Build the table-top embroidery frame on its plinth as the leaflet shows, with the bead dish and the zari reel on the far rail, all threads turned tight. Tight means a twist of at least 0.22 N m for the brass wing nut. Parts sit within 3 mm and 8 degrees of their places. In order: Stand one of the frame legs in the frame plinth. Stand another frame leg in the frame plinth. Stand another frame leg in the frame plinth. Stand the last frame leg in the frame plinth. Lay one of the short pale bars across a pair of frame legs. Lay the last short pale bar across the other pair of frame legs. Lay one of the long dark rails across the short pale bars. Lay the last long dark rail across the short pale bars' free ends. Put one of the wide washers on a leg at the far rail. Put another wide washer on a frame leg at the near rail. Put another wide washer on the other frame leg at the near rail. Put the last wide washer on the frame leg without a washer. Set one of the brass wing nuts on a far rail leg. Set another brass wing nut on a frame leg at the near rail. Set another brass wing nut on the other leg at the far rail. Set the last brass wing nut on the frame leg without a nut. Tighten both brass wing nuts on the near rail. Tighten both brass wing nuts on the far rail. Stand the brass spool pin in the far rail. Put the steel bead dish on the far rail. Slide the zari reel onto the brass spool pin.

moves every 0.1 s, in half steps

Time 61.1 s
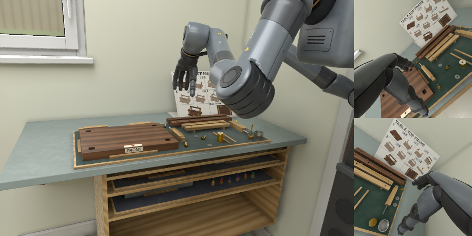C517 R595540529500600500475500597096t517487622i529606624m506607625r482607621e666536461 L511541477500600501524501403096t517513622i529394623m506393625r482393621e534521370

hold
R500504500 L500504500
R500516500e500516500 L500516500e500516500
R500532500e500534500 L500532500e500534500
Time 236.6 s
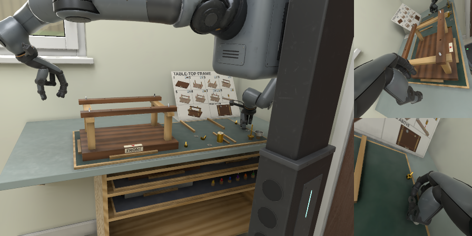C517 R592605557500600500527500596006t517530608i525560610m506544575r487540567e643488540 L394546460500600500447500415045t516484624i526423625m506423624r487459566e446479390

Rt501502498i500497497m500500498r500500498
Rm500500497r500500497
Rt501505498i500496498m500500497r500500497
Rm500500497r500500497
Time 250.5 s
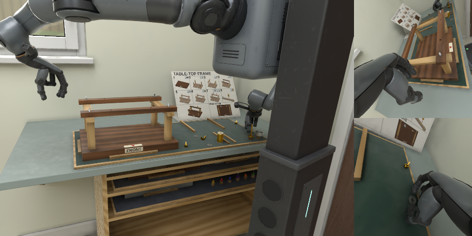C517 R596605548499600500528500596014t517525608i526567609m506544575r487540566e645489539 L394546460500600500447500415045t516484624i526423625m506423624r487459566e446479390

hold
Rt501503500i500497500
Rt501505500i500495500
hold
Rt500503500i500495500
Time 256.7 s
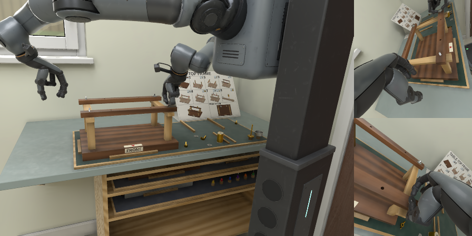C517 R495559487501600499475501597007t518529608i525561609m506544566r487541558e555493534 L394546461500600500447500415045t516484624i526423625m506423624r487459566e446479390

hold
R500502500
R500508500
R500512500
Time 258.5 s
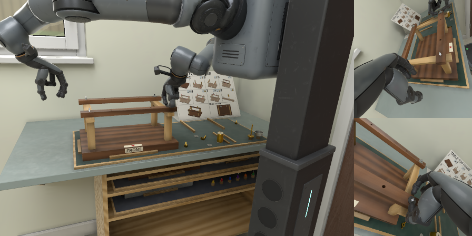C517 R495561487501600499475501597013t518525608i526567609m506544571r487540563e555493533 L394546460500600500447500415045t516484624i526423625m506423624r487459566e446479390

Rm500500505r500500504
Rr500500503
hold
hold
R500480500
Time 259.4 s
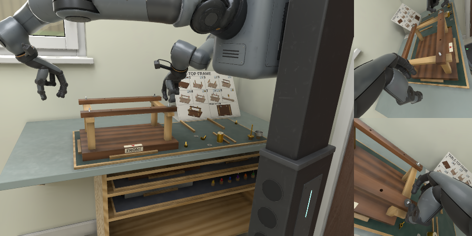C517 R495556487501600499475501597013t518525608i526567609m506544575r487540566e555489534 L394546460500600500447500415045t516484624i526423625m506423624r487459566e446479391

hold
R500498500
L500504500
Re500508500 L502512499e500514500
Re501516502 L502522499e500524500
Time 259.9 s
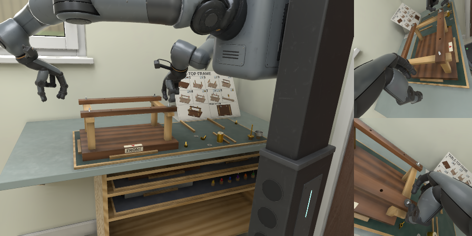C517 R495556487501600499475501597013t518525608i526567609m506544575r487540566e555489534 L394548460500600500447500415045t516484624i526423625m506423624r487459566e446480390

Re500520504 L500530500e500530500
Re500520504 L498532501e500534500
Re500522504 L500534500e500538500
Re501524502 L502534499e500536500
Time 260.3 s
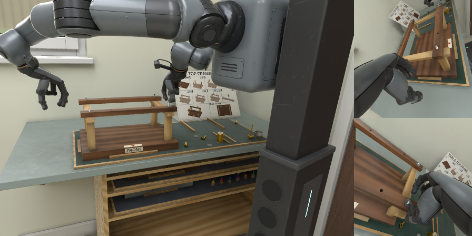C517 R495556487501600499475501597013t518525608i526567609m506544575r487540566e555494535 L394556460500600500447500415045t516484624i526423625m506423624r487459566e446487390

Re501522502 L502532499e500534500
Re500518500 L500528500e498528501
Re498514501 L500522500e500522500
R500502500 L500510500e502512499
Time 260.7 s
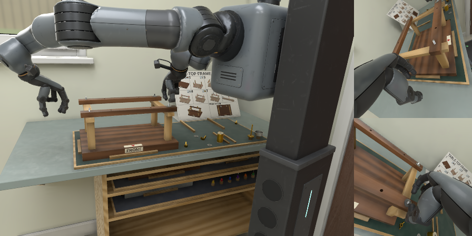C517 R495556487501600499475501597013t518525608i526567609m506544575r487540566e555498536 L394561460500600500447500415045t516484624i526423625m506423624r487459566e446493390

Le500504500
hold
R502500499
hold
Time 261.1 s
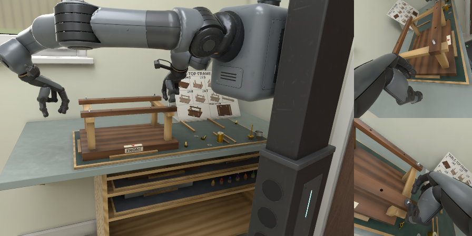C517 R495556487501600499475501597013t518525608i526567609m506544575r487540566e555498536 L394561460500600500447500415045t516484624i526423625m506423624r487459566e446494390

hold
R501498502 L501496502
R501484502e500488500 L500484500e500486500
R500466500e499474498 L500466500e500472500
R502454499e499460498 L500452500e500458500
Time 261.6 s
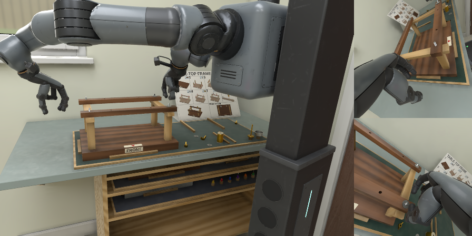C517 R495554488501600499475501597013t518525608i526567609m506544575r487540566e555495536 L394559460500600500447500415045t516484624i526423625m506423624r487459566e446491390

R502450499e499454498 L502448499e500452500
R502452499e499454498 L502452499e500452500
R500460500e499456498 L500462500e500456500
R500476500e499466498 L500476500e499468503
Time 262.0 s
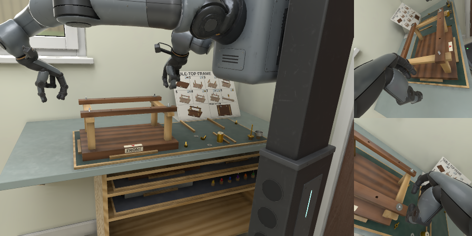C517 R495542487501600499475501597013t518525608i526567609m506544575r487540566e555485536 L394547460500600500447500415045t516484624i526423625m506423624r487459566e446480390

hold
hold
hold
hold
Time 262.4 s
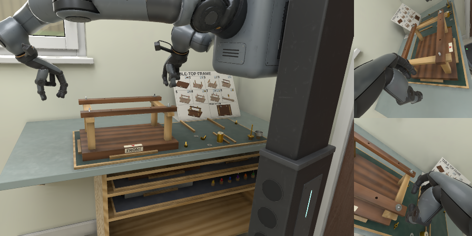C517 R495542487501600499475501597013t518525608i526567609m506544575r487540566e555483536 L394547460500600500447500415045t516484624i526423625m506423624r487459566e446479390

hold
Li500499500
Lt500506501i500493502m500509496
Lt500516501i501485502m500522483
Lt501522499i502478499m500530465
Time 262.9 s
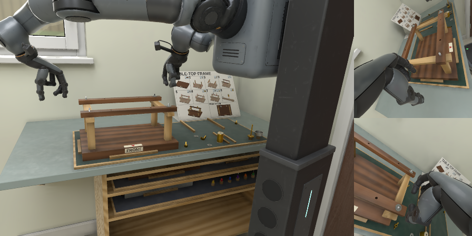C517 R495541487501600499475501597013t518525608i526567609m506544575r487540566e555483536 L394546460500600500447500415053t516495625i527411627m506440612r487459566e446479390

Lt501522497i502480497m500522461
Lm500510471
hold
Lm500500494
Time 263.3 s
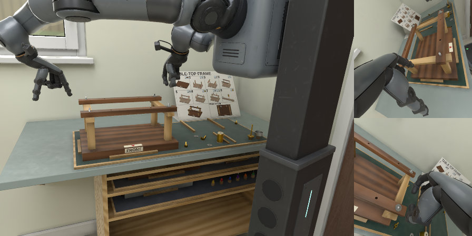C517 R495541487501600499475501597013t518525608i526567609m506544575r487540566e555483536 L394546460500600500447500415071t517512622i529394624m506456577r487459566e446479390

Lm500500498
hold
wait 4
R512488519500498500500e513468514 L522484510500498500500t500489502i500504502
R524480542500494500500e531430532 L543472521500496500500t500484501i499510501
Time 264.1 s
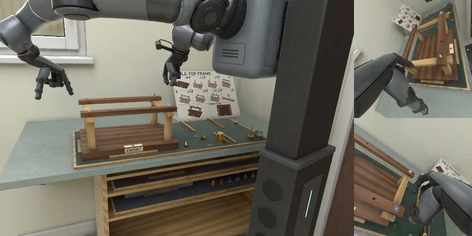C517 R496540490501600499474501596013t518525608i526567609m506544575r487540566e556481537 L396544462500600500447500415064t517507623i529397625m506456575r487459566e446478389

R541484567500490500500e563424547 L575470533500494500500t500483496i499511501
R556496587500488500500e590450553 L602480546500494500500t500487490i499512497e520452465
R564506599500488500500e612472555 L616490553500492500500t500487486i499512492
R565512603500488500500e623488546 L617498555502492499500t500489489i499513486
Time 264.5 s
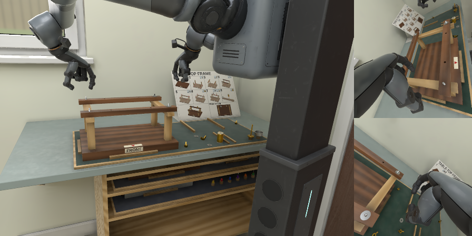C517 R506539506501600499466501594013t518526608i526567609m506544575r487540566e574469548 L415541470500600500451499413038t517489614i527413622m506456575r487459566e450468383

R565520603500488500500e635500536 L618510554502494499500t500489494i499511488
R563522604502488499500 L617512555502494499500t500491497i499510492
R563526603502488499500 L616514553502494499500t500495499i499510497
R563528602500488500500 L616518553502492499500t500497500i500506499
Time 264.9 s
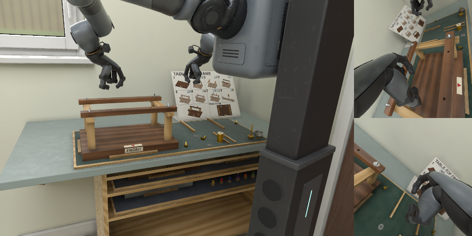C517 R521545531501600500457501590013t518525608i526567609m506544575r487540566e604468553 L443544483500600500456500410018t517477607i526429609m506456575r487459566e451466381

R563530602500488500500 L617522555500492500500t500499500i500505500
R563532602501488502500e608490474 L618526554500494500500
R560536601501490502500e592486472 L616528553502494499500t500499500
R559538599500490500500 L613530552502494499500t500501500i500501500
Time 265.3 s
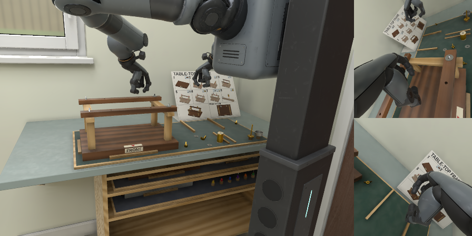C517 R535552553500600500449500586013t518526608i526567609m506544575r487540566e627466548 L468550494500600500461500408015t518476608i526433609m506456575r487459566e448475386

R559544599500488500500 L613536552503492501500t500498499i500505498m500500498r500500499
R559552592501488502500 L613542552503492501500t500501500i500501500m500500499r500500501
R550556577501490502500 L611546553502494499500t500497499i500502499r500500499
R535556557500492500500 L608550550500494500500t499499500i500497501m500500501r500500501
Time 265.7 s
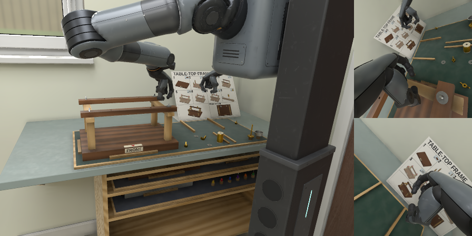C517 R546563571500600500442500581013t518526608i526567609m506544575r487540566e638468544 L493558506501600500465500406012t518474607i526435608m506456574r487459566e446498399

R517536530 L605558549501492502500
R505512507 L600564547503492501500t500500501
R499500498 L599572543503494501500
L592582537501494502500
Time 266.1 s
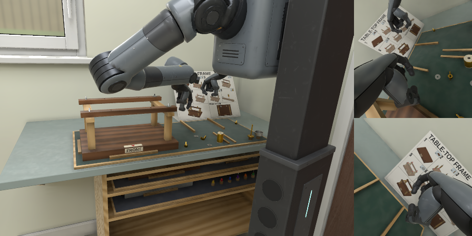C517 R547566573500600500441500581013t518526608i526567609m506544575r487540566e638469544 L514573516501600501470501405013t517474608i526433609m506456575r487459567e456521414

L577594533e563570545
L561602526500496500500e559558532
L537598517e549544514
L518584506e538532503
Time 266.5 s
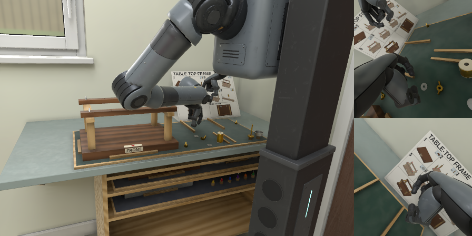C517 R547566573500600500441500581013t518526608i526567609m506544575r487540566e638469544 L526592521501600500473500404013t517474608i526433609m506456575r487459567e469534422

L503550501e521516498
Le507506495
L497502499
hold
hold
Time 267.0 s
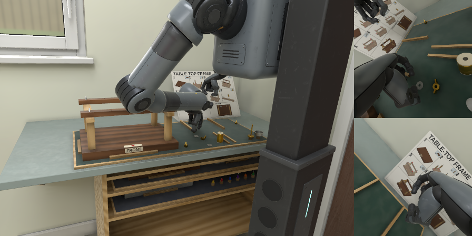C517 R547566573500600500441500581013t518526608i526567609m506544575r487540566e638469544 L526596521501600500473501404013t517474608i526433609m506456575r487459567e471536422

hold
L497502499
hold
hold
hold
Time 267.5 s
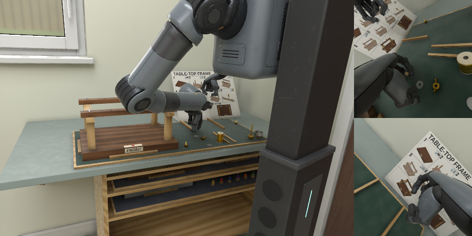C517 R547566573500600500441500581013t518526608i526567609m506544575r487540566e638469544 L526597521501600500473501404013t517474608i526433609m506456575r487459567e471536422

L499518498501498502500
L498534496
L500536496
L500528500
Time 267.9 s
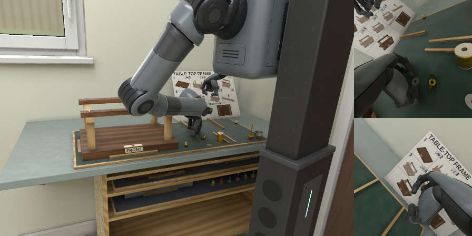C517 R547566573500600500441500581013t518526608i526567609m506544575r487540566e638469544 L526603520500600501474500404013t517474608i526433609m506456575r487459567e473538421

L500516500
hold
hold
L502502499t500501500
L504502498500502500500
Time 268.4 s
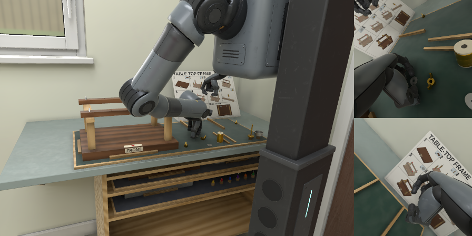C517 R547566573500600500441500581013t518526608i526567609m506544575r487540566e638469544 L526604521500600501474501404013t517474607i526433609m506456575r487459567e474538421

hold
hold
Lt500498500i500503500
Lt500495500i499505500
hold
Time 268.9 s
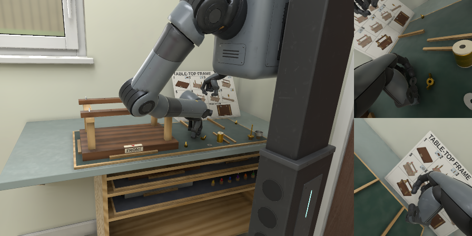C517 R547566573500600500441500581013t518526608i526567609m506544575r487540566e638469544 L526604520500600501473501404009t517472607i526436609m506456575r487459567e474538421

Li499505500
Li499505500
Lt500499500
Lt500502500i500501500
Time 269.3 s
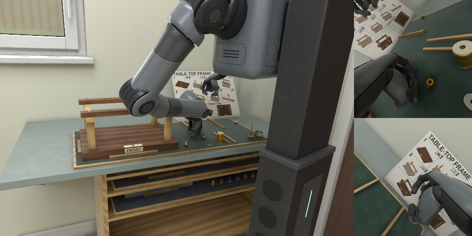C517 R547566573500600500441500581013t518526608i526567609m506544575r487540566e638469544 L526604521500600501473501404006t517470608i525439609m506456575r487459567e474538421

Lt501500499i500502499m500500499r500500498
Lt501498499i500503498m500500497r500500497
Lt501497499i500504498r500500497
Lm500500497r500500497
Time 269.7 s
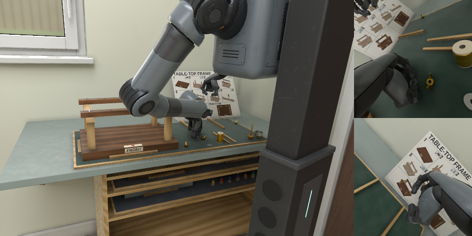C517 R547566573500600500441500581013t518526608i526567609m506544575r487540566e638469544 L526604520500600501473501404006t517471607i525440609m506456572r487459564e474538421

Lm500500497r500500497
Lm500500497r500500497
L499500498m500500497r500500497
L499494498
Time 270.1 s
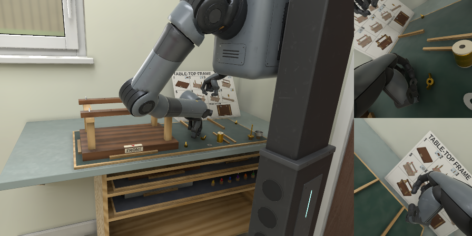C517 R547566573500600500441500581013t518526608i526567609m506544575r487540566e638469544 L526604520500600501473500404006t517471607i525440609m506456568r487459560e474538421

L500488500m500500497r500499498
L501480502
L501476502e486490504
L498462501
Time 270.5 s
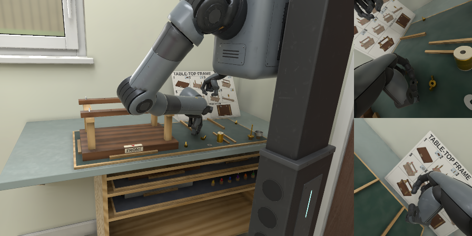C517 R547566573500600500441500581013t518526608i526567609m506544575r487540566e638469544 L526601520500600501473501404006t517471607i525440609m506456566r487458559e473537421

L495444498
L486418493
L475398487
L460388478
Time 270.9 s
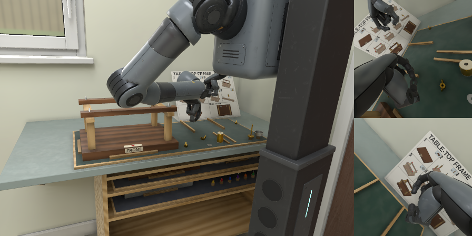C517 R547566573500600500441500581013t518526608i526567609m506544575r487540566e638469544 L522581518500600501473501404006t517471607i525440608m506456566r487458559e466532420

L443388468
L428396459497498499500e436424456
L418408450t500496499i500504499m500499499r500499499
L408418446
